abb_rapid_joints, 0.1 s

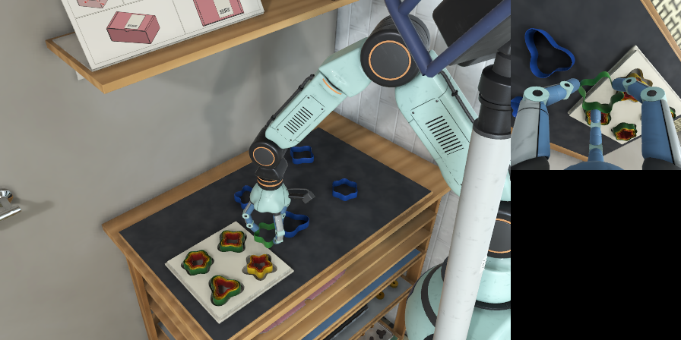R joints -26 29 111 -4 35 -72, 415 202 942, 1 0 -100, -19 98 0, 56, tips 0 -36 147, 31 18 147, -31 18 147. Torso joints 312. Base. Camera -255 777 1823, 61 -49 -62, -64 -77 -3
MoveAbsJ [-25.8,29.0,111.0,-4.3,35.3,-72.0], vmax, fine, tool0;
g_MoveTo 55.8;
Set_thumb [0.0,-35.7,146.6];
Set_index [31.2,17.7,146.5];
Set_middle [-31.4,17.6,146.5];
Set_torso [312.5];
Set_base [0.0,0.0,0.0];

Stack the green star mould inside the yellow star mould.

MoveAbsJ [-31.0,29.8,111.3,-4.4,34.1,-71.2], vmax, fine, tool0;
g_MoveTo 40.9;
Set_thumb [0.0,-33.2,146.7];
Set_index [25.8,14.6,145.1];
Set_middle [-25.8,14.5,145.2];
Set_base [0.0,0.2,0.0];
